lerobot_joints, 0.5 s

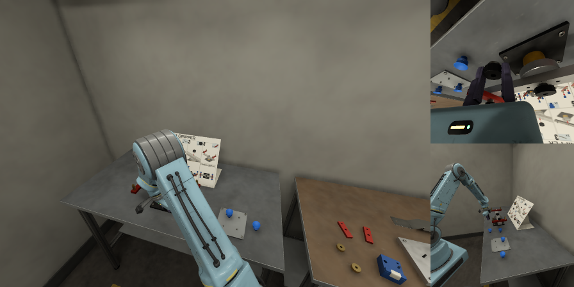R joints -6 41 -6 104 -21 40 72, 580 -13 100, 4 -17 -98, 95 31 -1, 28. Torso joints 584. Base. Camera 11 129 747, 68 -54 -50, -62 -79 0
{"j1.pos": -6.5, "j2.pos": 40.5, "j3.pos": -6.1, "j4.pos": 103.9, "j5.pos": -20.6, "j6.pos": 39.6, "j7.pos": 72.1, "grip.pos": 39, "t1.pos": 583.9, "forward.pos": 0.0, "left.pos": 0.0, "turn_left.pos": 0.0}

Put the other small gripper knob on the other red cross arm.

{"j1.pos": -2.8, "j2.pos": 38.6, "j3.pos": -1.1, "j4.pos": 101.9, "j5.pos": -24.4, "j6.pos": 41.2, "j7.pos": 58.1, "grip.pos": 0, "t1.pos": 584.0, "forward.pos": 0.0, "left.pos": 0.0, "turn_left.pos": 0.0}
